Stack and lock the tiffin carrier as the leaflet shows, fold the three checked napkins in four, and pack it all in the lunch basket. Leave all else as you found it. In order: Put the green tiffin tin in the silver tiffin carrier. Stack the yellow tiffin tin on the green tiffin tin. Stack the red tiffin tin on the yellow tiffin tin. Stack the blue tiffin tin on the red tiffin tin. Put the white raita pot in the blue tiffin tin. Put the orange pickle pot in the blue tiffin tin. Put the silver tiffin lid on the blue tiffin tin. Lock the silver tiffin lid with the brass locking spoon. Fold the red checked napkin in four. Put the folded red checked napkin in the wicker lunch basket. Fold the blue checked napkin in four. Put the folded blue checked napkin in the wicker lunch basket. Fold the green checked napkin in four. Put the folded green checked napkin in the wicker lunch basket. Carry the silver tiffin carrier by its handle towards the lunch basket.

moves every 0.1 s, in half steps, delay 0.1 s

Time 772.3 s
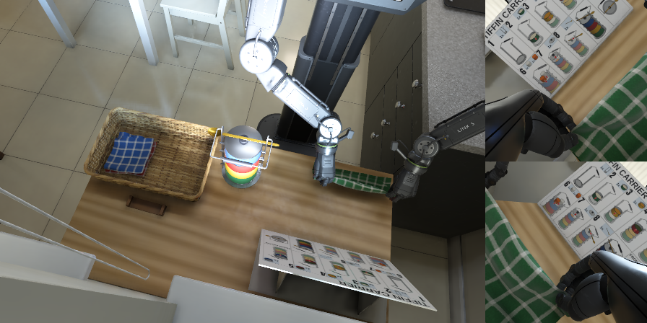C565 R576747353500600499505499400000t513536602i519547604m505547604r492536547l482535543e518670413 L631747340500600498536502593000t514466604i520454605m505455604r492464547l481465543e680643377

R500480516496496499500 L499478517
R500476521496496499500 L502474523497502500500
R504470527494496498500 L502468528497504500500
R503466531493494499500 L504466532
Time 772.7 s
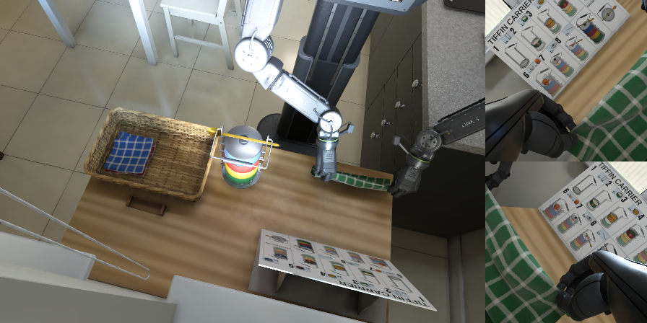C565 R577743355500600496507496400000t513536602i519547604m505547604r492536547l482535543e514670415 L631743343499600497537503593000t514466604i520454605m505455604r492464547l481465543e683640377

R504464532493494499500 L503464534499504502500
R501464533493494499500e476496513 L503464534497502503500
R503464531493496499500e477496512 L501464533497502503500
R501470527494496500500 L501470527497502500500
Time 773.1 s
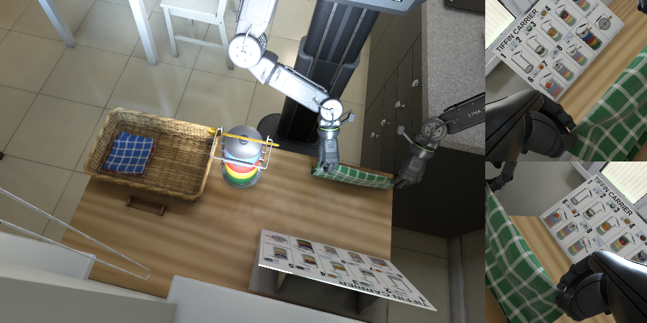C565 R577737361501600492511492401000t513536602i519547604m505547604r492536547l482535543e510670418 L632737348498600496539504592000t514466604i520454605m505455604r492464547l481465543e687636380

R502476523496496499500 L502476523497502500500
R500482521496496499500 L500482521
R502484525496496499500 L502484525499502502500
R504482532496494499500 L503480534499502502500
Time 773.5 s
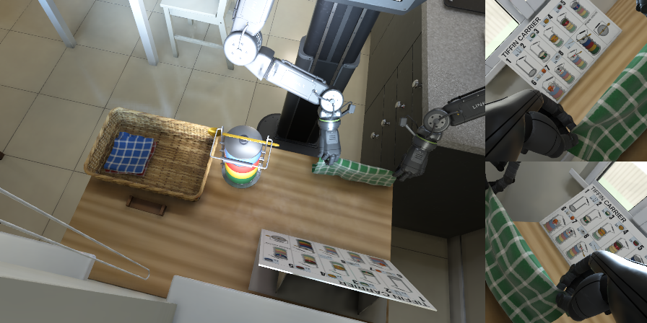C565 R578733364502599489513489401000t513536602i519547604m505547604r492536547l482535543e507670420 L632733352498600495540506591000t514466604i520454605m505455604r492464547l481465543e690633382

R505478541493494499500 L506476542497502500500
R505474546493492499500 L507474548496502502500
R507474548493494499500 L507474548
R505478541494494498500 L505478541
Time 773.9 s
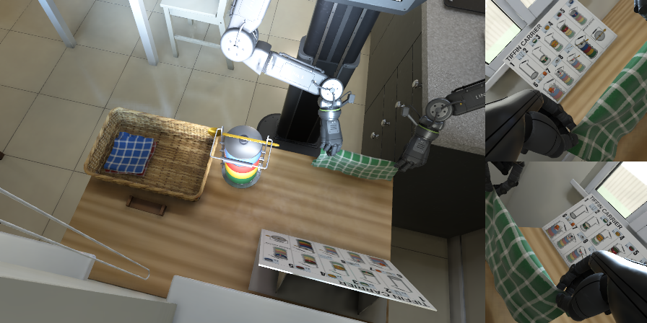C565 R579729371502599486517485403000t513536602i519547604m505547604r492536547l482535543e504670424 L633729359497600493541508591000t514466604i520454605m505455604r492464547l481465543e693631385

R504484532496496499500 L504482532499502502500
R502490520
L499494510
L499498504
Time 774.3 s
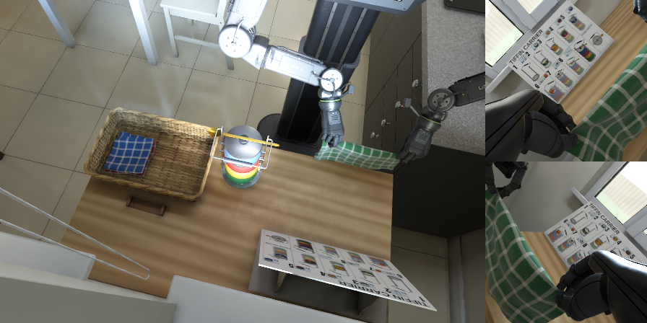C565 R580726376503599483519483403000t513536602i519547604m505547604r492536547l482535543e503670428 L634726364496600492542509590000t514466604i520454605m505455604r492464547l481465543e696629388

hold
hold
hold
hold
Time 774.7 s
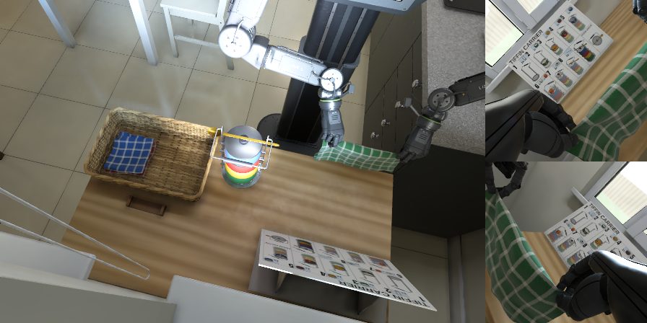C565 R580726376503599483519483403000t513536602i519547604m505547604r492536547l482535543e503670428 L634726364496600492542508590000t514466604i520454605m505455604r492464547l481465543e696629388

hold
hold
hold
hold
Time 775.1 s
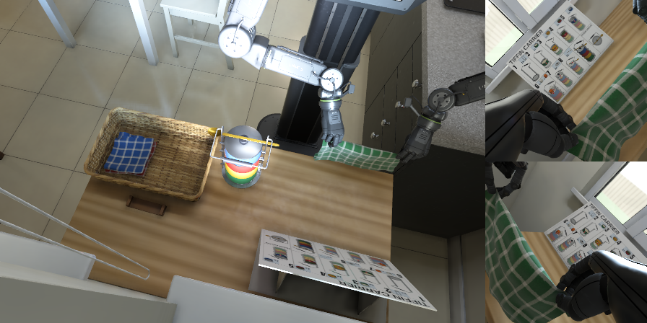C565 R580726376503599483519483403000t513536602i519547604m505547604r492536547l482535543e503670428 L634726364496600492542508590000t514466604i520454605m505455604r492464547l481465543e696629388

hold
hold
hold
hold
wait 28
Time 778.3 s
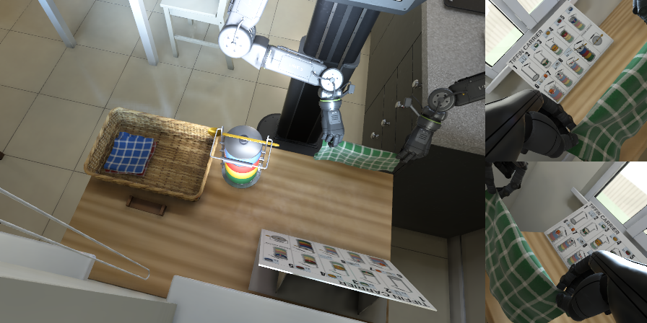C565 R580726376503599483519483403000t513536602i519547604m505547604r492536547l482535543e503670428 L634726364496600492542508590000t514466604i520454605m505455604r492464547l481465543e696629388

hold
hold
hold
hold
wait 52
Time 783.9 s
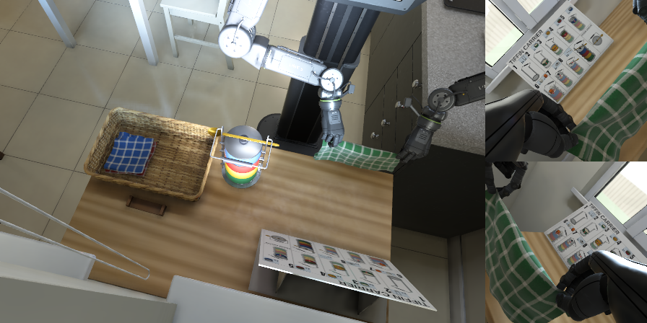C565 R580726376503599483519483403000t513536602i519547604m505547604r492536547l482535543e503670428 L634726364496600492542508590000t514466604i520454605m505455604r492464547l481465543e696629388

hold
hold
hold
hold
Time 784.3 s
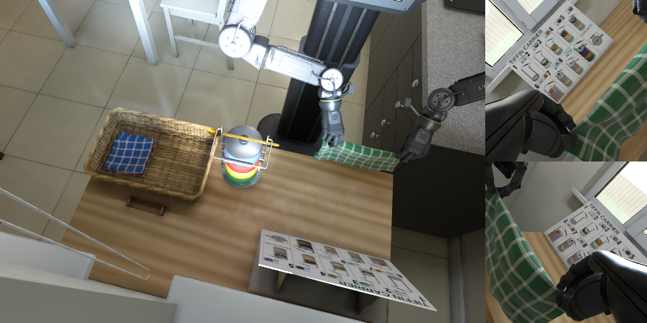C565 R580726376503599483519483403000t513536602i519547604m505547604r492536547l482535543e503670428 L634726364496600492542508590000t514466604i520454605m505455604r492464547l481465543e696629388

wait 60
R499506507 L499506507
R501514511498498499500e500500500 L500514513
R501520514e503502503 L500520516e491514495
R500522513500500500500e504502501 L500520513
R497520500 L497518497
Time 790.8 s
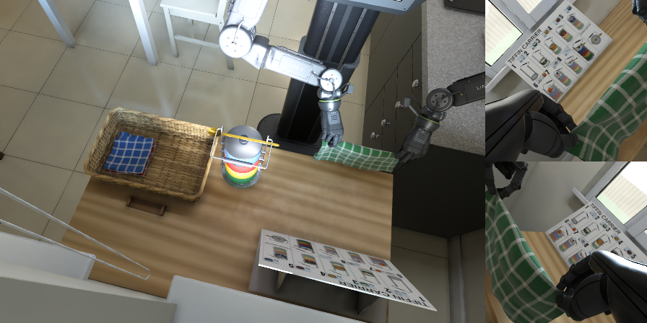C565 R580728377504598483520482404000t513536602i519547604m505547604r492536547l482535543e503670428 L634728365496600492542509590000t514466604i520454605m505455604r492464547l481465543e695630388

R494518485504502501500 L494516482501498498500
R492514472506504500500 L490516471
R490514465506504500500 L489514467503498497500
R490516465504504501500 L492516467503496497500
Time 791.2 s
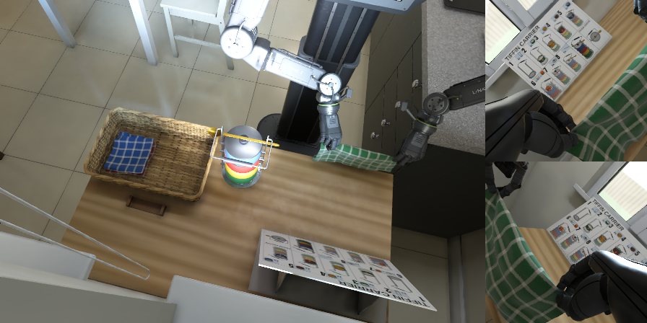C565 R579732375503599485518484403000t513536602i519547604m505547604r492536547l482535543e504670427 L633732363497600493541508591000t514466604i520454605m505455604r492464547l481465543e693633386

R490520465506504502500 L492518467504496498500
R490520468506504502500 L490520468
R490520468506504500500 L490520468503498500500
R492522467506504500500 L489522467501498498500
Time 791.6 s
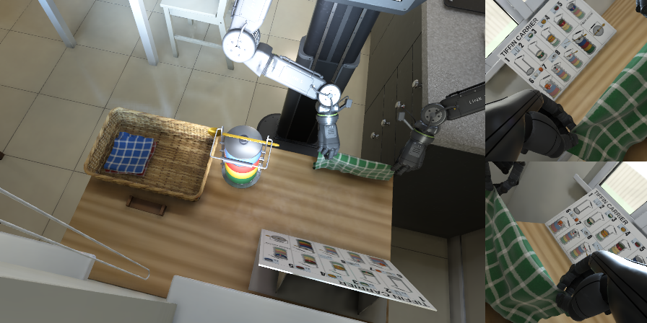C565 R578735369502599488516488402000t513536602i519547604m505547604r492536547l482535543e506670423 L632735357498600495540506592000t514466604i520454605m505455604r492464547l481465543e690635384

R490526465504504501500 L490524465503498497500
R490526465504504501500e516496472 L490526465503498497500
R488526464504504501500 L491526464504498498500
R490532463506504500500 L490532463e468518476
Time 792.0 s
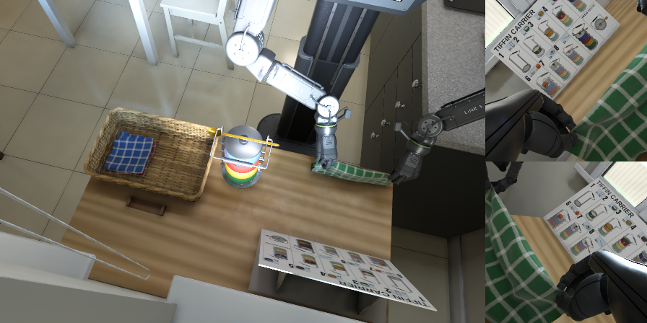C565 R577740363501600491514491401000t513536602i519547604m505547604r492536547l482535543e509670420 L631740351499600497539504592000t514466604i520454605m505455604r492464547l481465543e687638381

R490536460506504500500 L488536461501496498500
R488540458506504500500 L488540458501496498500
R488542458504504501500 L488540458503496497500
R488542461504504501500 L490540460
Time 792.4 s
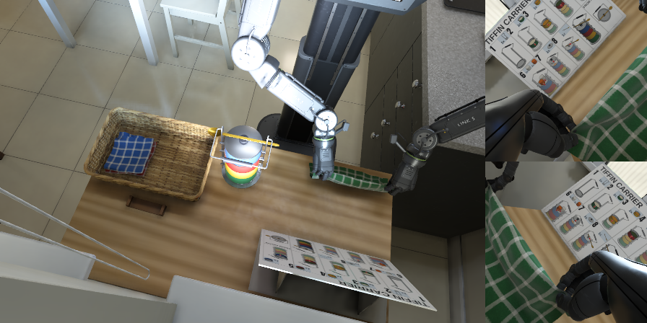C565 R575746355501600495511495401000t513536602i519547604m505547604r492536547l482535543e513669415 L629746344499600498537502593000t514466604i520454605m505455604r492464547l481465543e681642377

R490540463504504501500 L490540463503498497500
R492540467506504500500 L492540467
R490538468506504500500 L490538468503498500500
R492534475506504500500 L492534475503498500500
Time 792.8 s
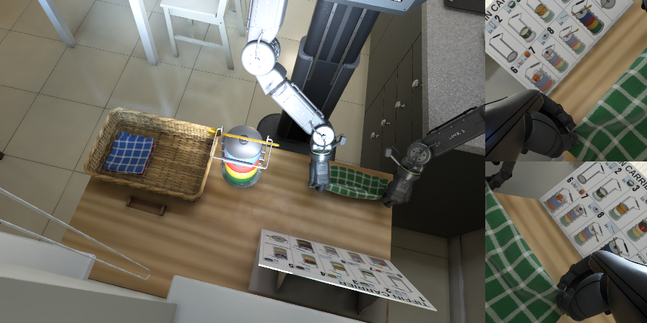C565 R573754349500600498509498400000t513536602i519547604m505547604r492536547l482535543e520669411 L628754336500600500536500593000t514466604i520454605m505455604r492464547l481465543e673647375

R494526482506504502500 L493528484504496498500
R495522488506504502500 L496522489
R496520492504504501500 L496518492
R497512495503502500500 L497512495501498498500
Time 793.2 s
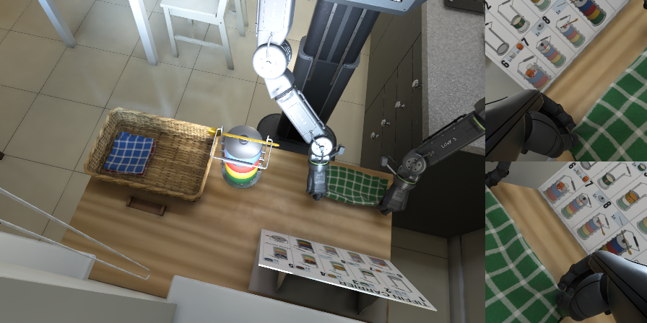C565 R572759344500600502507502400000t513536602i519547604m505547604r492536547l482535543e527668407 L627759333501600503534497594000t514466604i520454605m505455604r492464547l481465543e667651374

R498506499
hold
hold
hold
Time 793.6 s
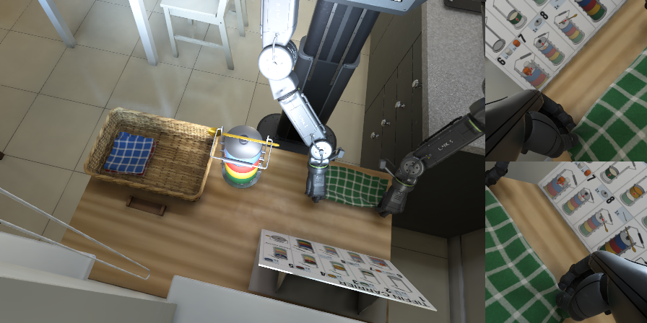C565 R572761344500600503506503400000t513536602i519547604m505547604r492536547l482535543e530667406 L626761332501600504534496594000t514466604i520454605m505455604r492464547l481465543e665652374

R497500500 L500502500
R498504499 L500504497
R497506497 L498506496
R498504496 L497504497
R498502496t500500501i500499500m500501500r500500501l500500501 L497502497t500495498i500502499m500500499r500501501l501500501
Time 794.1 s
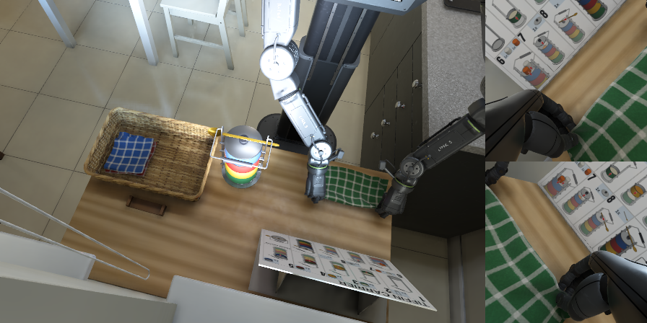C565 R572762343500600503506503400000t513536602i519547604m505547604r492536547l482535543e531667406 L626762331501600504534496594000t514466604i520454605m505455604r492464547l481465543e665653374

R498500496t500494502i500503501m500504501r500499503l501498504 L497500497t499501500i500499500m500498501r500503503l501501503
R498500496t499487502i500508501m500508501r500500505 L497500497t499510501i500491500m500490501r500502507l501502506
R498498496t499491502i500505501m500504501r500499504l501498505 L498498496t499506501i500496500m500496501l500501504
R500498497t500490501i500508500m500507501 L498498496t499509500i500492500m500492500r500500504
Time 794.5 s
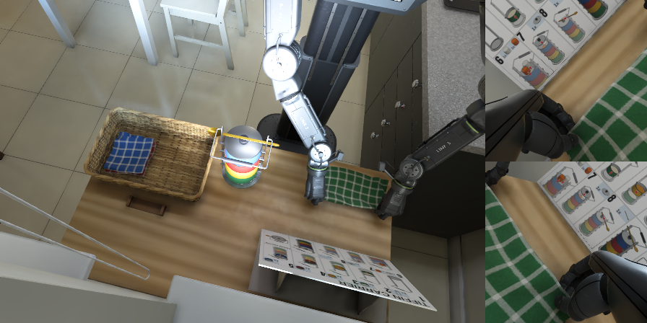C565 R572763342500600503506503400007t513531604i520550605m505551605r492535550l482534546e533667405 L626762330501600504534496594004t513469604i520452605m505451605r492466551l482466546e664653374

R500498497t500493500m500506500r500500502l500500503 L498498496t500508500i500493500m500493500l500500501
Rt500495500m500505500r500500502 Lr500500501l500501502
R500496500l500500501 L497496500r500500501
R499488502r500500501 L497486500e503488490
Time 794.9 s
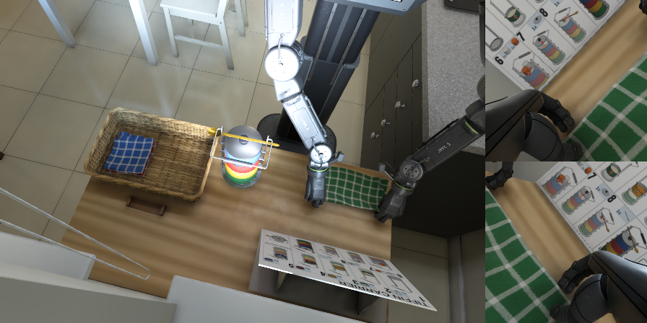C565 R572763341500600503506503400024t513521604i520558605m505558605r492535554l482533550e534666404 L626763329501600504534496594024t513479604i520443605m505442605r492466555l482467549e663654374

R499474502t500499500i500501500m500501500r500499501 L499474502t500501500i500499500m500499500e513478485
R497458503t500499500 L500456503t500501500i500499500e527466481
R498448506m500501500 L499448507e534460482
R499458507 L499458507e527468486
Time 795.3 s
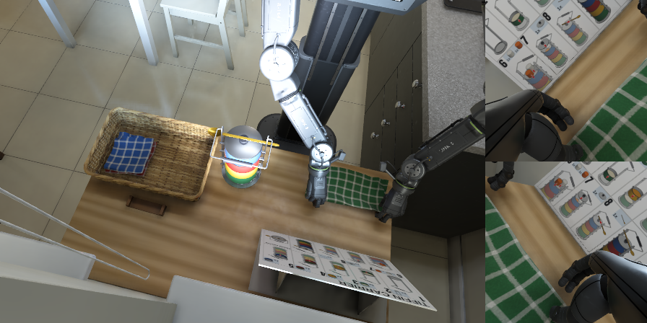C565 R572759341500600503506503400027t512520604i520559605m505559605r492534555l482533550e529667405 L626759329501600503534497594027t513480604i520441605m505441605r492466555l482468550e665650372

Le512484492
hold
hold
R499498502
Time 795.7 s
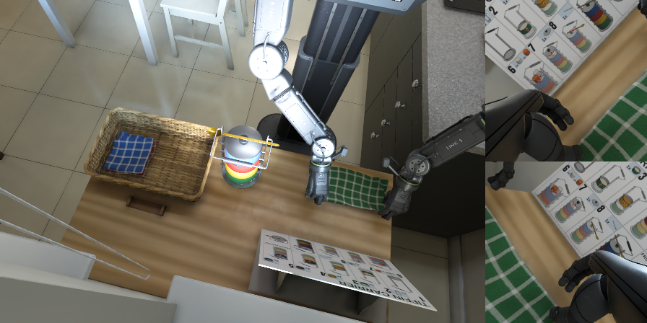C565 R572754342500600503506503400027t512519604i520559605m505560605r492533555l482533550e524667406 L626754330501600503534496594027t513481604i520441605m505440605r492466555l482468550e669646370

R499496502t500498500i500502500m500502500 L499496502t500501500i500499500m500499500
R501484508496500499500e484498500 L496486505499506502500
R501474514493500499500t500497500i500503500m500502500 L496474507497512500500t500502500i500498500m500498500
R503466518490500499500m500502500 L492458512497522500500
R503462521490500499500t500497500i500503500m500502500 L490444515497528500500t500503500i500498500m500498500
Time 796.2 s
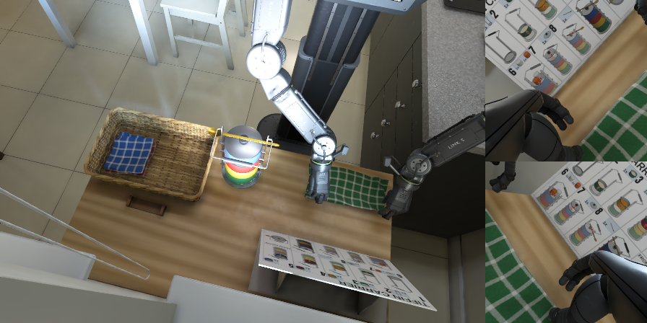C565 R572752342500600501506501400031t512518604i520561605m505561605r492533555l482533550e521667406 L625752330501600503536497593029t512482604i520440605m505439605r492466555l482468550e670645370

R503462521490500499500m500503500 L489436517497534503500i500498500
R503462521490500499500t500497500i500502500 L489434517497534503500t500502500i500498500m500498500
R503462518488500498500i500502500m500503500 L490444515497528503500
R504462519488500498500t500497500i500502500 L491456514499524502500
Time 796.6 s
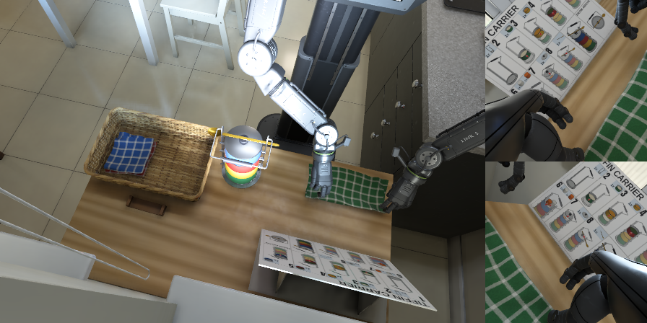C565 R573745345500600495506495400037t512515604i520564605m505564605r492533555l482533550e516668410 L624742332501600501553499585034t512484604i520437605m505437605r492466555l482468550e677637369

R503462521488500498500i500503500m500503500 L489468509499520502500
R503464521489500501500t501498500 L488476508500520500500t500501500i500499500m500499500
R507470519489500501500t501498500i500503500m500502500 L484476507500524500500
R510476519490500499500t500497500m500502500 L481474507500532500500t500501500
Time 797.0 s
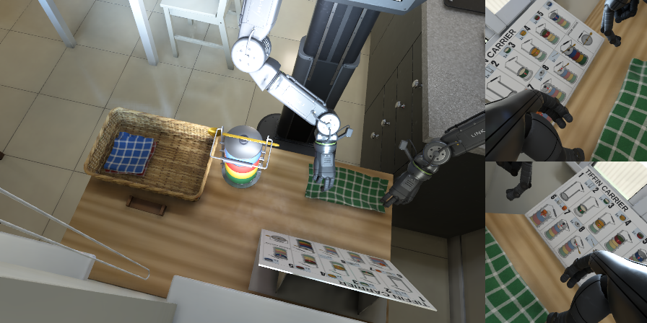C565 R574739348501599489506489401043t512512604i520567605m505568605r492533555l482533550e512668413 L622736334500600500564500577036t512485604i520436605m505436605r492466555l482468550e680633368

R513484519488500498500 L478470510500536500500
R516488519488500498500t500497500i500502500m500502500e502504510 L475470511500538500500t500501500i500499500m500499500
R523488522486500498500i500502500m500502500 L475468511500538500500
R528486526483500499500t500498500i500502500m500502500 L475468511502538501500t500501500i500499500
